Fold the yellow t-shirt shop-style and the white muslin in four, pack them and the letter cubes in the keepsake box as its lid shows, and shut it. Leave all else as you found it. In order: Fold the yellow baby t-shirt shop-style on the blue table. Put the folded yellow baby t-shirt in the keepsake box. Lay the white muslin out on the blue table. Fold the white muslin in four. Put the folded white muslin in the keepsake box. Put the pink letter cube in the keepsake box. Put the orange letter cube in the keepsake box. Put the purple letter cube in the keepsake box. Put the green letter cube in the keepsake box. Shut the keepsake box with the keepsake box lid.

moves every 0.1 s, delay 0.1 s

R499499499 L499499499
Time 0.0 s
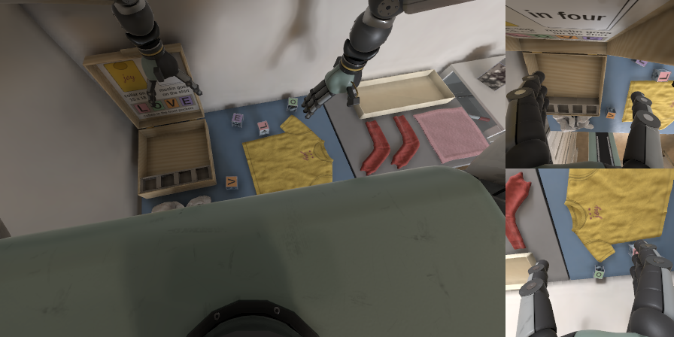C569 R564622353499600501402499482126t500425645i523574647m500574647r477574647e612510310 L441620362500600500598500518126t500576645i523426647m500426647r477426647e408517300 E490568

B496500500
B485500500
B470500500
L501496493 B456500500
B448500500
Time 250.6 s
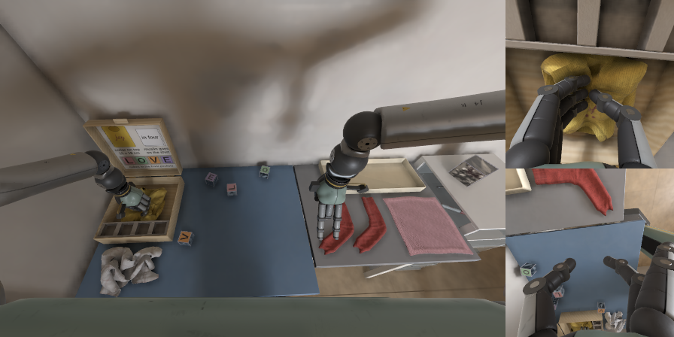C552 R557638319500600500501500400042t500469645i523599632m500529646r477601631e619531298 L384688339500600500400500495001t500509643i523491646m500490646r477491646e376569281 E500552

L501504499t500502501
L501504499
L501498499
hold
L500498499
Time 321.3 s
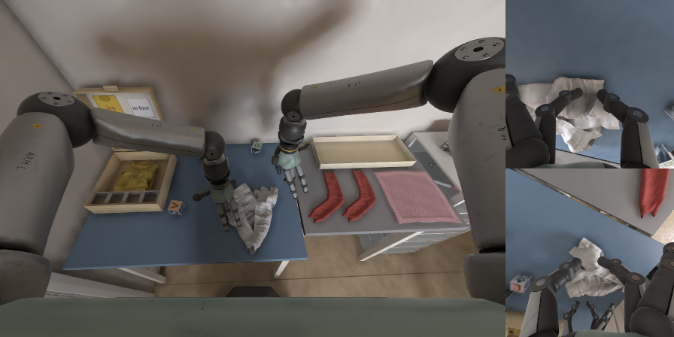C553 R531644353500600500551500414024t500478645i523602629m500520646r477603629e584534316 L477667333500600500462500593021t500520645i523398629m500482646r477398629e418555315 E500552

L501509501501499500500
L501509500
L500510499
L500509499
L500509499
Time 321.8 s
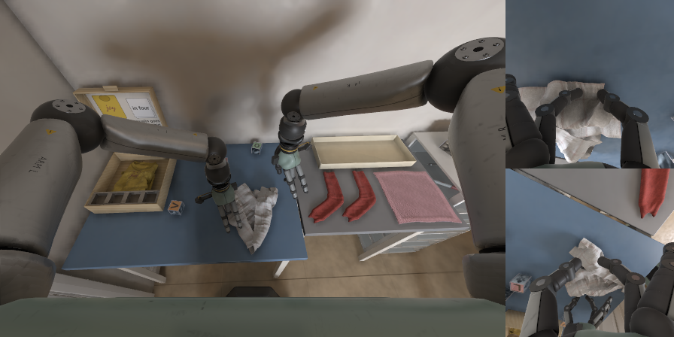C553 R531644353500600500551500414024t500478645i523602629m500520646r477603629e584534316 L478672334500600500461500592021t500520645i523398629m500482646r477398629e419558315 E500552

L500509499
L500505499
hold
hold
L500499499
hold
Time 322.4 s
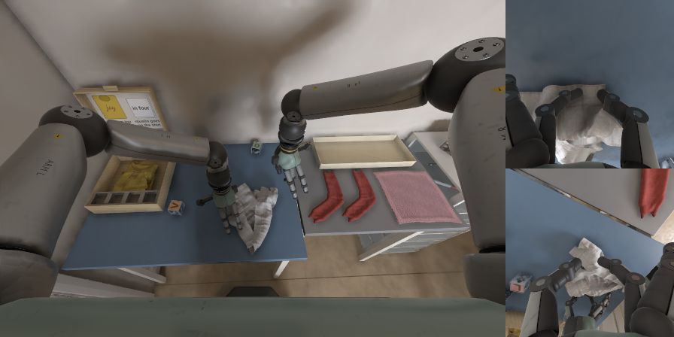C553 R531644353500600500551500414024t500478645i523602629m500520646r477603629e584534316 L478675334500600500461500592021t500520645i523398629m500482646r477398629e420560315 E500552

hold
L500499499
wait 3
L500502499
L500503499
L500504499
L500503499
hold
L500502498
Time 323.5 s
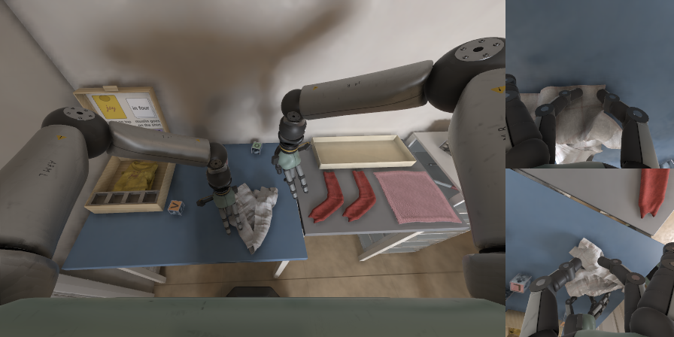C552 R531644354500600500551500414024t500478645i523602629m500520646r477603629e584534316 L478676334500600501461499592021t500520645i523398629m500482646r477398629e420561315 E500552

Lm500499500
hold
L500501498t500501500
Lm500499501
hold
Lt500501501
hold
Lt500501501m500498501
Lm500500501
Lt500495499i500501501m500507498r500501501
L500501499t500491497i500506505m500514495r500505504
Lt500488496m500517493r500506505
Lt500489496i500506505m500514494r500506505
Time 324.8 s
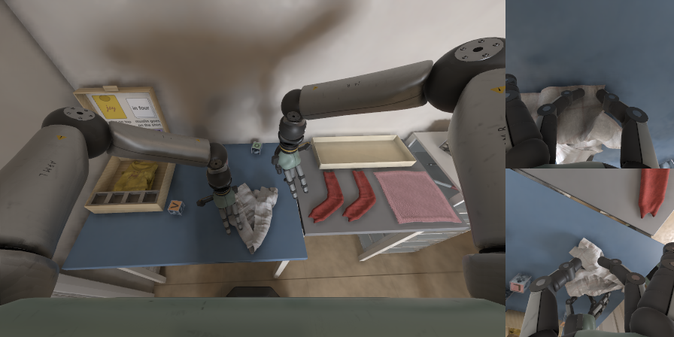C553 R531644354500600500551500414024t500478645i523602629m500520646r477603629e584534316 L478676334500600501461500592008t500516644i523400632m500490644r477400631e420561315 E500552

Li500506505m500508497r500506505
Lt500505503i500494495m500491506r500495496
L500500498i500493494m500491505
L500501499t500501501i500495496m500498502r500495496
L499502499t500496499i500504503m500506498r500504503
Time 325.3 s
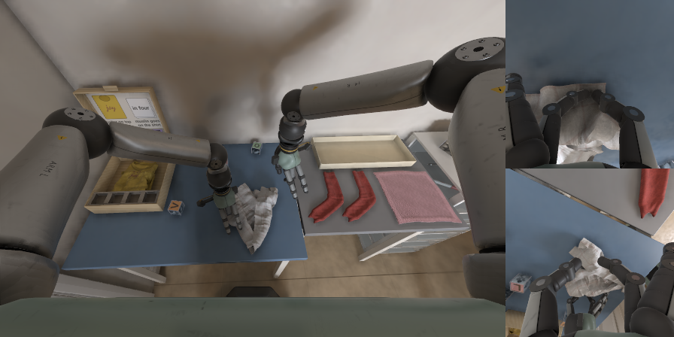C553 R531644353500600500551500414024t500478645i523602629m500520646r477603629e584534316 L478676334500600500461500592004t500513643i523399631m500491645r477400631e420561315 E500552

Li500506505r500506505
L500501499i500506505r500506505
Lt500494499i500506505m500508497r500506505
Lt500492497i500507505m500510495r500507505
L500499499m500511495
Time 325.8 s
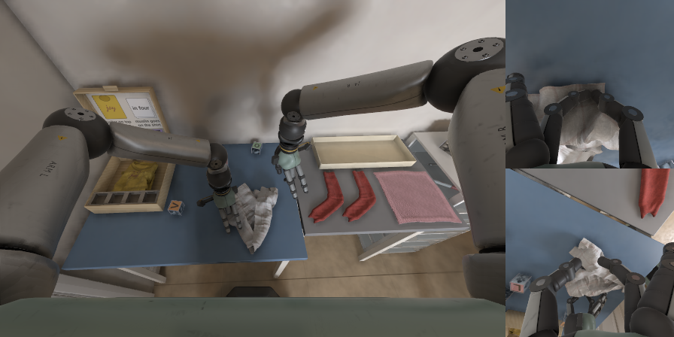C553 R531644353500600500551500414024t500478645i523602629m500520646r477603629e584534316 L478677334500600501461499592000t500510643i523407637m500496644r477407638e421561315 E500552

Lt500492497
Li500504503r500504502
Li500505503m500511495r500504502
Li500504502r500504503
Lt500492497i500501500r500505503
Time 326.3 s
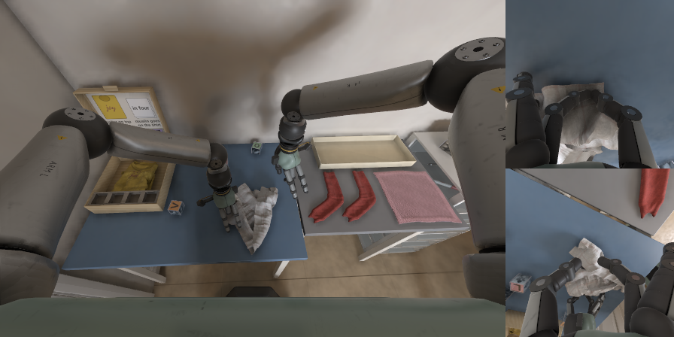C553 R531644353500600500551500414024t500478645i523602629m500520646r477603629e584534316 L478677334500600500461500592000t500509643i523414642m500496644r477414641e420561315 E500552

R499500499 L500498499t500503502i500482487m500497503r500483488
R495500500500499500500 L499492498t500499502m500500503
R491501501500498500500 L498486498m500501502
R489502502500497500500 L496484498t500496500m500505500
R488502502501498500500 L495486498t500495500m500506499
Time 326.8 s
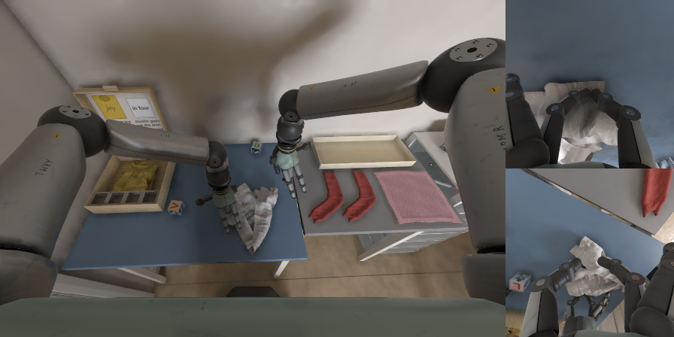C553 R529645354500600500553500415024t500478645i523602629m500520646r477603629e580535317 L477673334500600500461500592000t500510645i523398630m500495647r477399630e418558315 E500552

R488503501502498500500 L495490497500498500500t500494500m500505499
R489503501502498501500 L494492498500497500500t500496500m500502499
R488504501 L494492498500497500500t500498499m500501498
R488504502502499501500 L493492498500497500500t500498498
R487505502502498501500 L490493497500497500500
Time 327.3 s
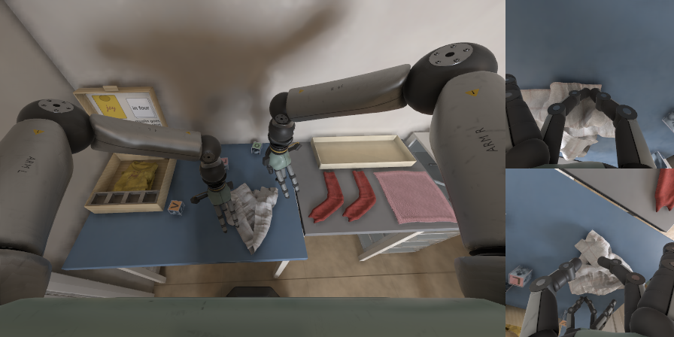C553 R522647355499600502555502417024t500478645i523602629m500520646r477603629e576537318 L474668333500600500457500590000t500508646i523397629m500494648r477398629e414556313 E500552

R487505502502498501500 L489494497500497500500t500496498i500501501m500506497r500501501
R487506501502499500500 L488495497500497501500t500495498i500503503m500508497r500504503
R487506501502499500500 L488495497500497501500t500495498i500505504r500506505
R487507501502498501500 L487495497500497500500r500506505
R487507502503498501500 L485496497500497500500i500503503r500505504
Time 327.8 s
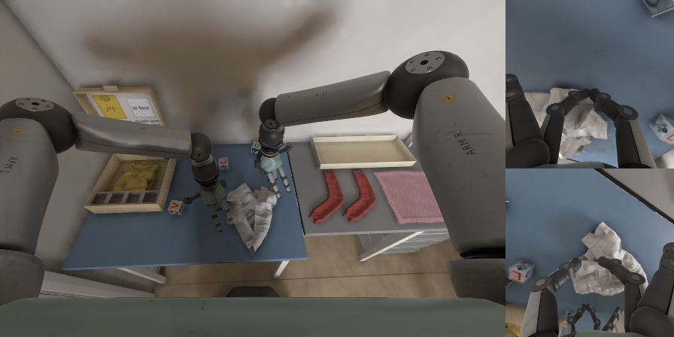C553 R515651357498600505558505419024t500478645i523602629m500520646r477603629e570540319 L467665332500600500452500588000t500508645i523401632m500494647r477402633e408554311 E500552

R487508501 L484498496500498500500t500496498i500505503m500506497r500505504
R488507501502499501500 L486498496500498500500i500505503
R493504500 L491499498
L498499499i500502502
R501499499 Lt500497498r500501501
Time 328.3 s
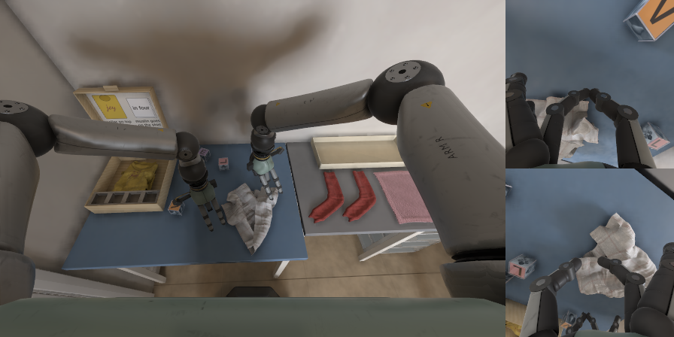C553 R509654358497600508559509420024t500478645i523602629m500520646r477603629e567543320 L461664331500600500449500586000t500508645i523407636m500494647r477407637e403553308 E500552

Li500502501
Li500502501
Lm500505498r500499499
R501499499 Lr500498498
hold
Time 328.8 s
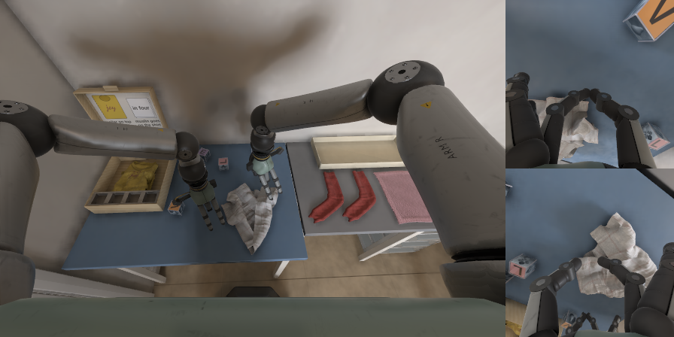C553 R509654358497600508559509420024t500478645i523602629m500520646r477603629e567543320 L461664331500600500449500586000t500508645i523409638m500494647r477407637e403553308 E500552

R502499499 Lt500497499r500501500
Lr500503502
hold
Rm500501500 Lt500497498m500504498
R499499499500504500500
R498499500499510501500t500499500
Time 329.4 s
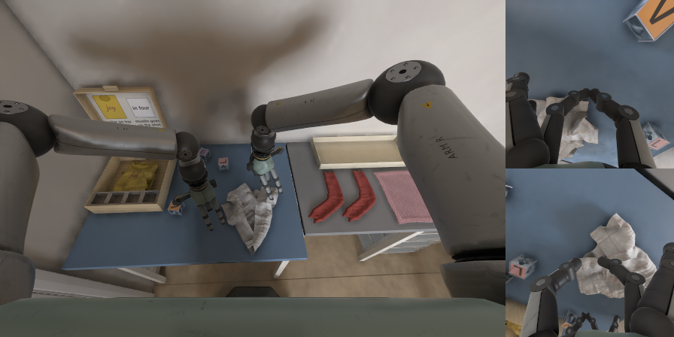C553 R510654358497600508559509420024t500478645i523602629m500520646r477603629e567543320 L461664331500600500449500586000t500508645i523409638m500494647r477409638e403553308 E500552

R498499500499514502500 L500499499t500499499i500499499m500503498r500498499
R499499500499515502500 L500499499500501500500t500501499i500494496m500500499r500494495
R497499500500515502500t500499500m500501500 L500499499t500506500i500491493m500494500r500490492
R497499500500515502500 L500499499500501500500i500491493r500490492
R497500500499515502500t500499500 Lt500506501i500493494m500493501r500493495
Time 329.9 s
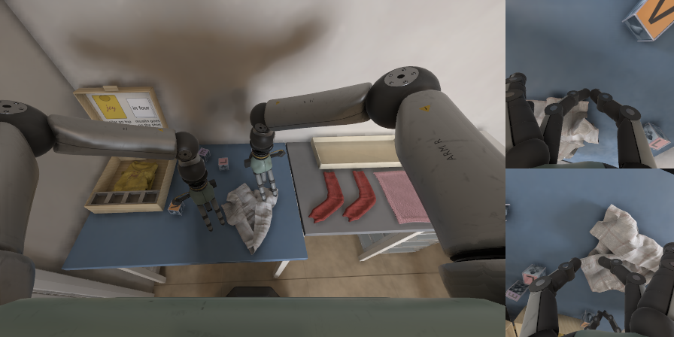C553 R508654359496600508535509407026t500477645i523602629m500521646r477603629e567546320 L461664331500600500450500587002t500511644i523403633m500491646r477403633e402553308 E500552

R497500500499514502500 L500499499500501500500t500503501i500496497m500496501r500496497
R497499500500515503500t500499500m500501500 Lt500504500m500496500r500499499
R497498500500515503500 L500499499500501500500t500502500m500499500e503497502
R497499499499515502500t500499500m500501500e498504501 Lt500503500m500497500
R497499500499515502500 L500499499500501500500t500501500m500499500r500498498
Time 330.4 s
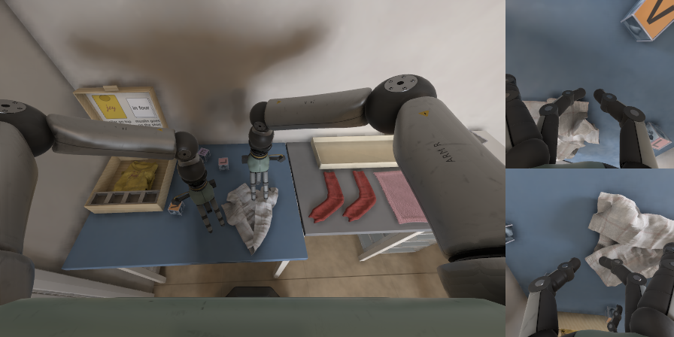C553 R506653359493599508507508401028t500476645i523602629m500522646r477603629e568548320 L460664331500600500452500588013t500516645i523398629m500486647r477399631e403551308 E500552

R496499500500515502500t500499500m500501500 L499499499500501500500t500503500m500497500
R496500499500515502500 Lt500501500m500499500
R496499500499515502500t500498500m500501500 L500499499500501500500t500503500m500498500
R497499499499515502500t500499500 Lt500501500m500500499
R497500499499514502500t500499500m500501500 L500500499500501501500t500503500m500497500r500497497
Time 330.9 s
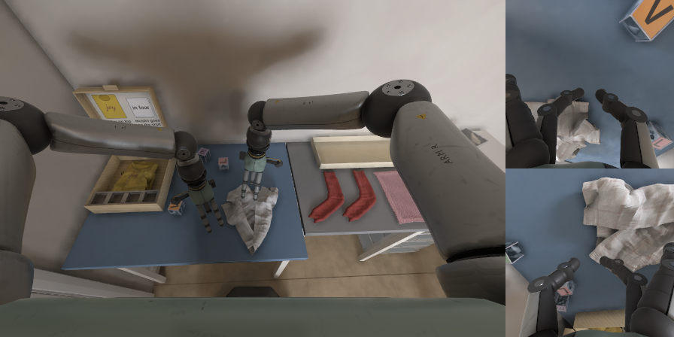C553 R503654360492599508478506403031t500475645i523602629m500523647r477603629e568551320 L460664331500600500453500588018t500519645i523398629m500483647r477399631e402552308 E500552

R496499499500514502500 Lt500501500m500499500
R496499499500515502500t500499500m500502500 L500499499500501500500t500503500m500496500
R496499498499515503500m500501500 Lt500501500m500499500
R496499499499515503500t500499500 L500499499500501500500t500503500m500497500
R496500499499515503500 Lt500501500m500499500
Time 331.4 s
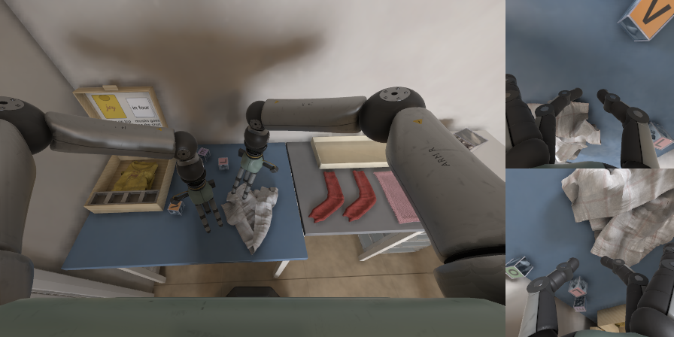C553 R501654360490599509452503412033t500474645i523602629m500525647r477603629e568555320 L460664331500600500455500589023t500521645i523398629m500481647r477400631e403551308 E500552

R496500499498515503500t500499500m500501500 L500499499500501500500t500502500m500497500
R496501499497514503500 L500499499501501500500t500501500m500499500
R495501499498514503500 L500499499501501500500t500502500m500498500
R496502498498514503500 L500499499500501500500t500501500m500499500
R496502498498515503500t500499500 L500499499500501500500t500502500m500498500
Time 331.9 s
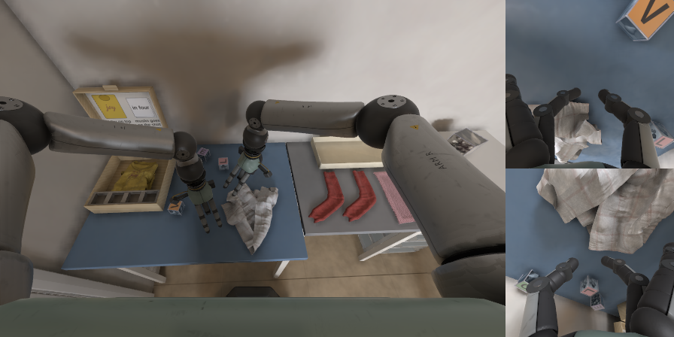C553 R498654360487599508430497429035t500473645i523602629m500526647r477603629e568559320 L459664331500600500456500590027t500523645i523398629m500478647r477400631e402551308 E500552

R496503499498515503500e498506499 L500499499500501500500t500501500m500499500
R495503499498515504500e499506499 L500499499500501500500t500502500m500498500
R495504498498514504500 L500499499500501500500t500501500m500499500
R495504498498514503500m500501500 L501499498500501500500t500502500m500498500
R495504498498515503500 L501499498500501500500t500501500m500500499
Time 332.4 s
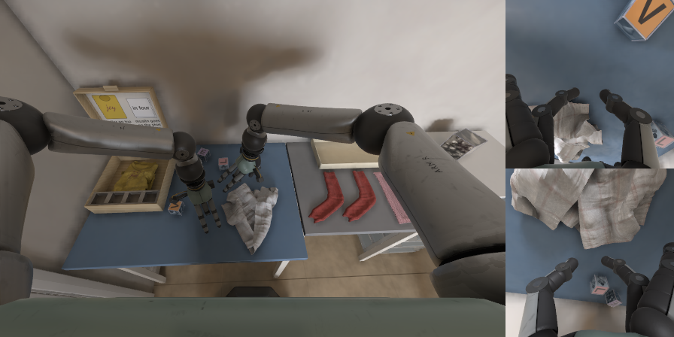C553 R495657360483598508413489452035t500472645i523602629m500526647r477603629e568563319 L459664331500600500458500591031t500525645i523398629m500476647r477400631e402551307 E500552

R494504498498514503500 L500499499500501500500t500502500m500498500
R495505499498514503500 L500499499500501500500t500501500m500499500
R494505498498515504500t500499500 L500499499500501500500t500502500m500498500
R494505498498514504500 L500499499500501500500t500501500m500499500
R495505498498514503500 L500499499500501500500t500502500m500498500
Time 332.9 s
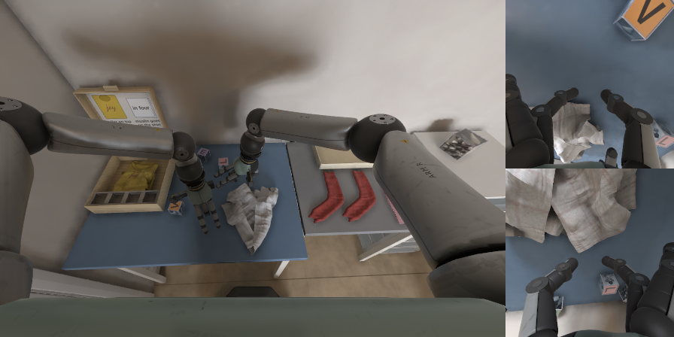C553 R491660359479597509404482478037t500472645i523602629m500526647r477603629e568568318 L459664331500600500460500592035t500527645i523398629m500475646r477400631e402551307 E500552

R495505497498514503500 L500499499500501501500
R496503497498511502500
R499501499
R500499500500501501500
hold
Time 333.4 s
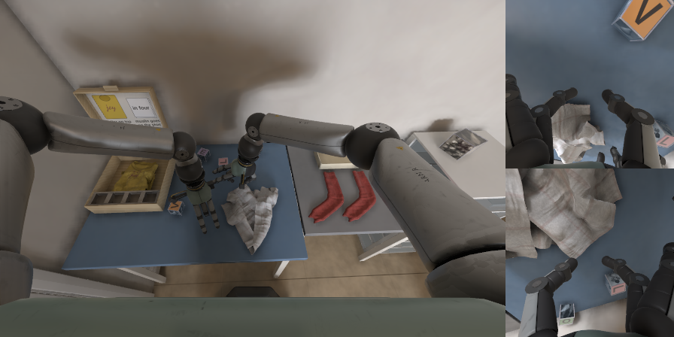C553 R489662359478597509403478497037t500472645i523602629m500526647r477603629e567571318 L458664331499600500461500592038t500528645i523398629m500473646r477400631e402551308 E500552

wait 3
L501499499
hold
hold
R500503498
R499508497501500500500
R498510497
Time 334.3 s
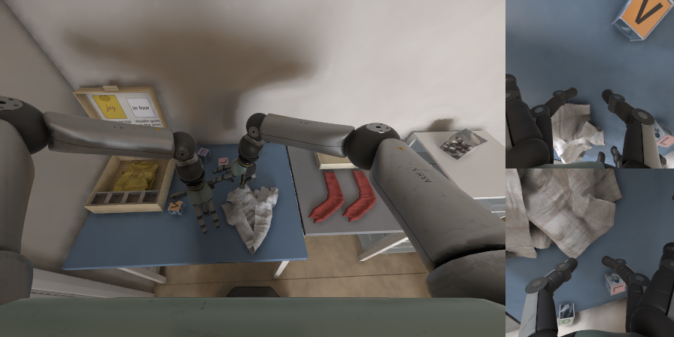C553 R489663359477597510403477496037t500472645i523602629m500526647r477603629e567573317 L458664331499600500461500592038t500528645i523398629m500473646r477400631e402551308 E500552

R498510498
R499509498
R500509498
R501509499
R501510499
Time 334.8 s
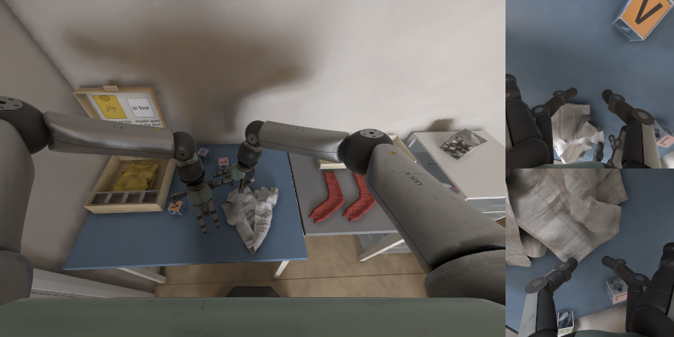C553 R488669359477597510403477496037t500472645i523602629m500526647r477603629e565576316 L458664331499600500461500592038t500528645i523398629m500473646r477400631e402551308 E500552

R501510498
R501509499
R501505499
hold
hold
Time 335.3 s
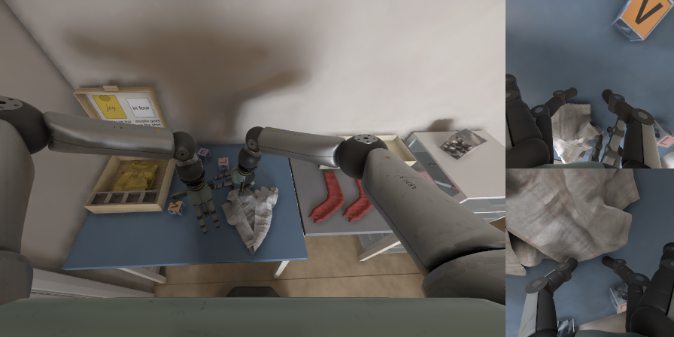C553 R488674358477597510403477496037t500472645i523602629m500526647r477603629e564578316 L458664331499600500461500592038t500528645i523398629m500473646r477400631e402551308 E500552

hold
R501500499
R501501499
R501501499
R501501499t500499500
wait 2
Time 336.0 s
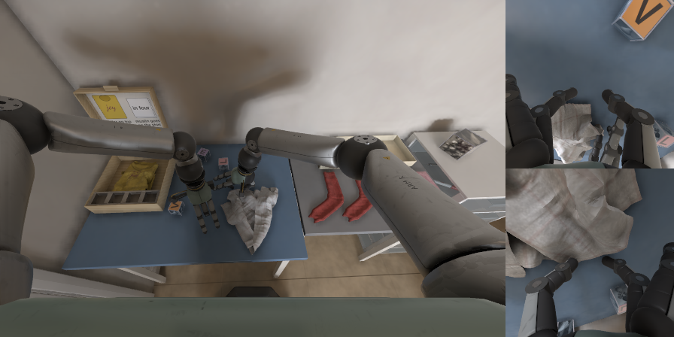C552 R488674359478597510403478496036t500472645i523602629m500526647r477603629e564578316 L458664331499600500461500592038t500528645i523398629m500473646r477400631e402551308 E500552

hold
R501500499500500500500t500498500
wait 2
R501500500
R501500503t500497501
R501500505
R501500506
R501500506
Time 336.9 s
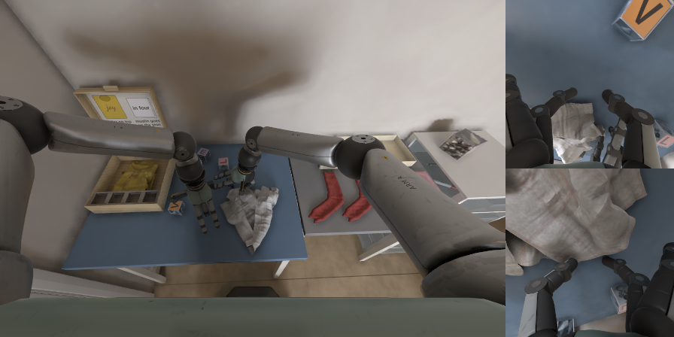C552 R488674361478597510403478496037t500472645i523602629m500526647r477603629e563578316 L458664331499600500461500592038t500528645i523398629m500473646r477400631e402551308 E500552

R501500507
R502500507
R502500506
R502500506
R501500506
